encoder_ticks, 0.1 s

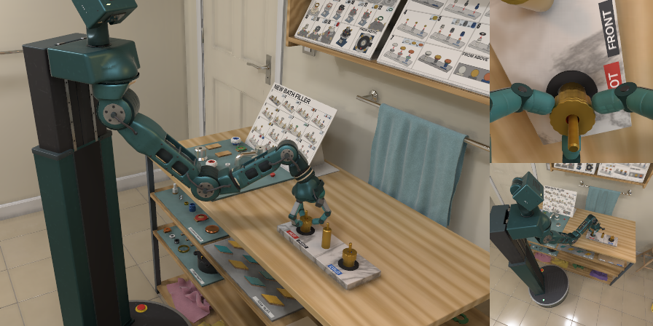R joints -29 40 82 -10 -83 -167, 578 249 51, 0 0 -100, -97 -23 0, 37, tips 0 -26 137, 26 15 136, -22 13 137. Torso joints 558. Base. Camera 1063 -1054 899, -43 80 -42, 88 48 1
1723,2504,2976,1933,1106,149,37,0,-26,137,26,15,136,-22,13,137,558,0,0,2048

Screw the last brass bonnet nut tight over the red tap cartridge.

1723,2503,2977,1932,1105,149,19,0,-16,130,11,6,127,-7,4,126,558,0,0,2048
